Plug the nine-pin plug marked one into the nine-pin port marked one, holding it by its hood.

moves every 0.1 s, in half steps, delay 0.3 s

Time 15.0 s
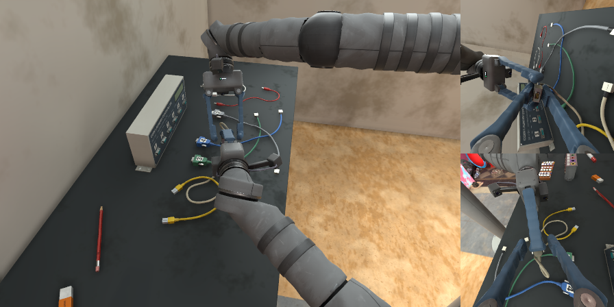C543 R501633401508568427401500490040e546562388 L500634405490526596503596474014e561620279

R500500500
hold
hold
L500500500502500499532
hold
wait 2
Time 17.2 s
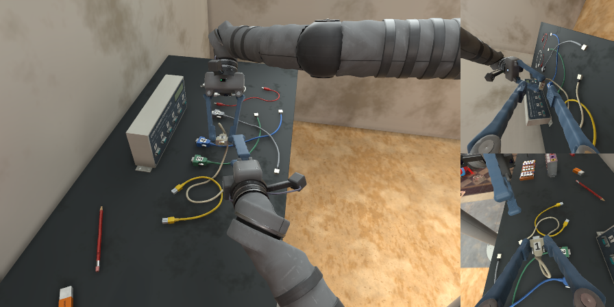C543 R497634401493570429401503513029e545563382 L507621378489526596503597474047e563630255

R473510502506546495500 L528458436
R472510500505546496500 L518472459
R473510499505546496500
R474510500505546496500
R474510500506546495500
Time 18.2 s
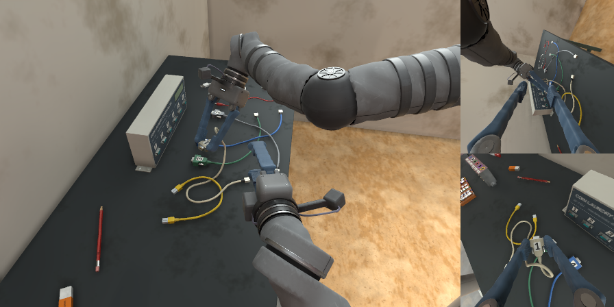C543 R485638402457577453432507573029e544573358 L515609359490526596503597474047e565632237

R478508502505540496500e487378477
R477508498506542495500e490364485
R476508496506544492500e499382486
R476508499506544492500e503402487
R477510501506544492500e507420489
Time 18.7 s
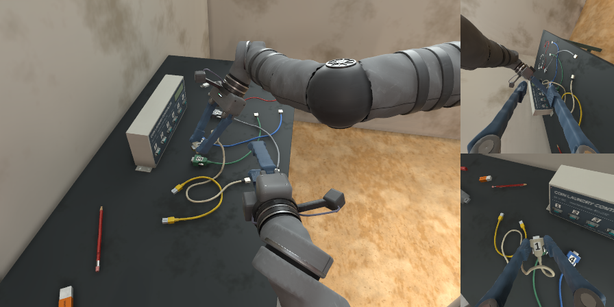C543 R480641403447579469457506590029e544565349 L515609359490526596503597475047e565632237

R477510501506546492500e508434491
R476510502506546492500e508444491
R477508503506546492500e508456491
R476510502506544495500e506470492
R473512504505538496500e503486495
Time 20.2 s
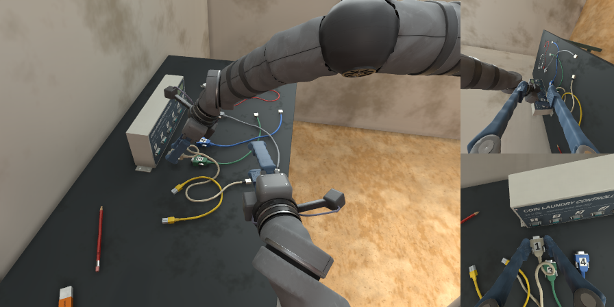C543 R464648404448585511520500598029e544543349 L515609359490526596503597475047e565632237

R498500501
R494500502
R490500503499500498500
R487502503499502498500
R487500503499502498500
R487500503499502498500
R485498504
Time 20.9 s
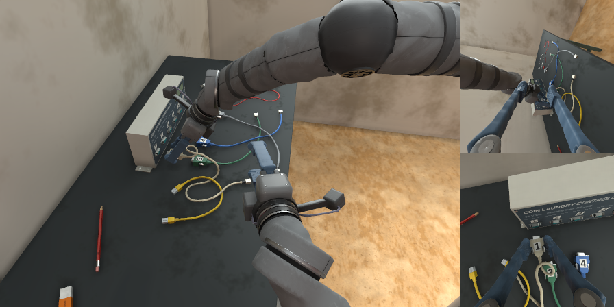C543 R463648404448585511520500598029e544544350 L515609359490526596503597475047e565632237

R485500504499500498500
R484500503499500498500
R487500503
R487500503
R488500502
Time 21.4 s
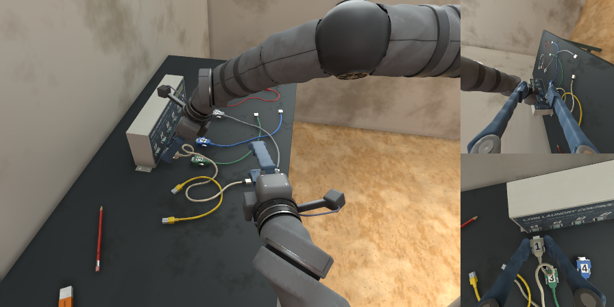C543 R460649405449585510521501598029e544546352 L515609359490526596503597475047e565632237

R488500502
R488500502
R486500501
R484500503
R481500502
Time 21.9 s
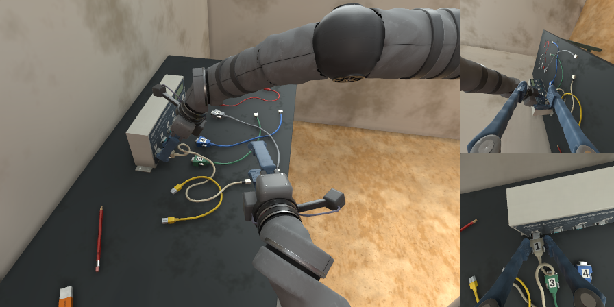C543 R457649406450586510521501598029e543548353 L515609359490526596503597475047e565632237

R481500502
R480500504
R477500503
R480500504
R500500500501500502500
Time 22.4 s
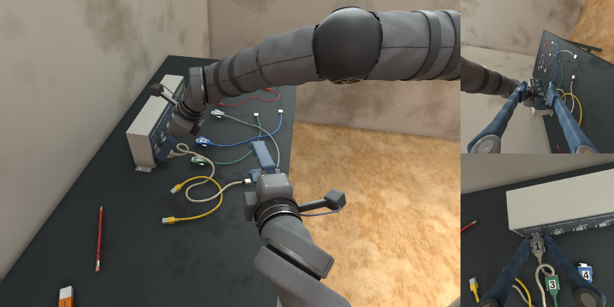C543 R456649406451586510521501598029e543549354 L516609359490526596503597475047e565632237

R502500499
hold
hold
R503500497 L500500500
hold
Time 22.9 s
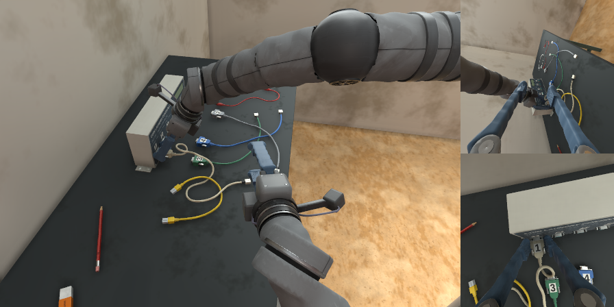C543 R455649406450586510521501598030e543550354 L515609359490526596503597475047e565632237

R506500498
R507500496
R510500497
hold
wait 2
R500500500500500500500
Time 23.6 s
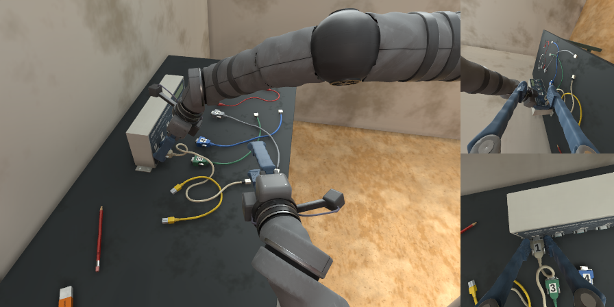C543 R455649406449586510521500598030e543549354 L515609359490526596503597475047e565632237

hold
hold
hold
R500500500500500500517
hold
hold
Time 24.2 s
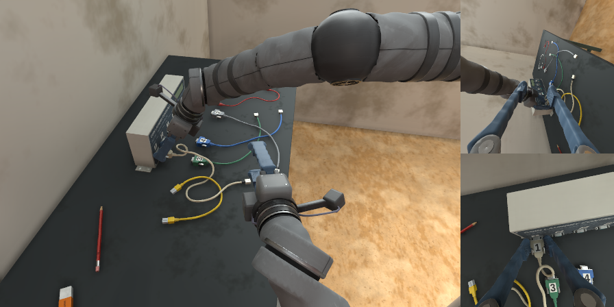C543 R455649406449586510521500598030e543550354 L515609359490526596503597475047e565632237

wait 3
R500498500
R507488499
R516474495
R528454493
R536438491
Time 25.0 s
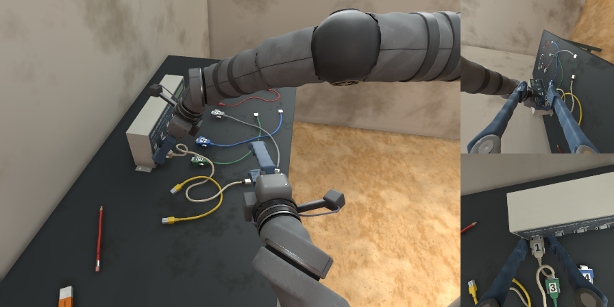C543 R455649406449586510521500598047e543550354 L515609359490526596503597475047e565632237

R546422490
R556414490e526400471
R555420489e528394487
R546434490e528402506
R529460492e520436509
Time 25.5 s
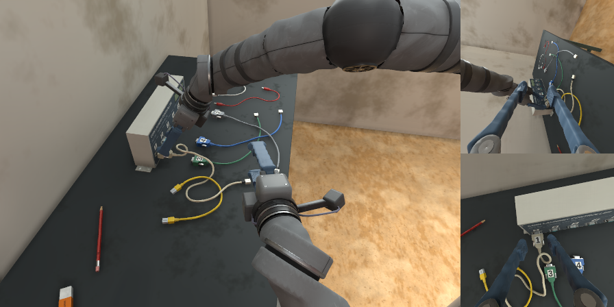C543 R460640405449585511521500598047e545540348 L515609359490526596503597475047e565632237

R515480496
R506494498
R503500500499500498500
hold
R500500500
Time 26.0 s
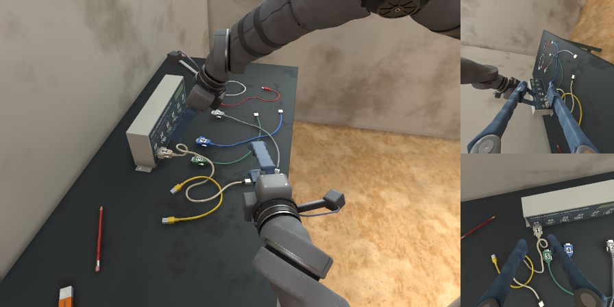C543 R469626403449585511521500598047e550522347 L515609359490526596503597475047e565632237

hold
hold
hold
hold
hold
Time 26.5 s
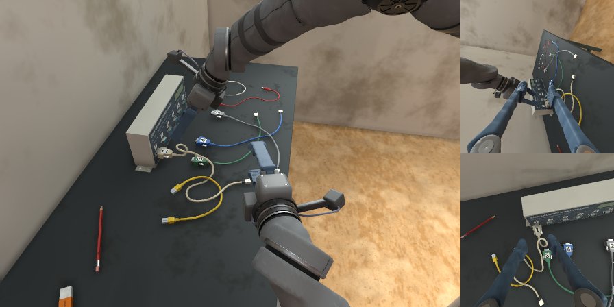C543 R470626403449586510521501598047e550522347 L515609359490526596503597475047e565632237

hold
hold
hold
hold
hold
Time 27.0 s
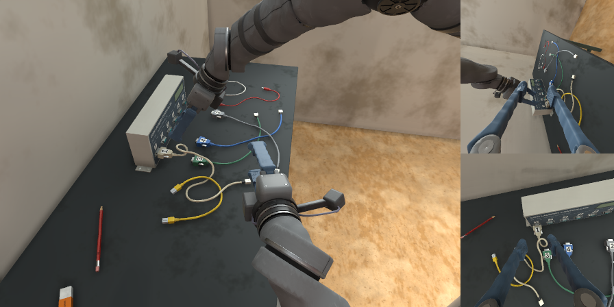C543 R470626403449586510521501598047e550522347 L515609359490526596503597475047e565632237

done
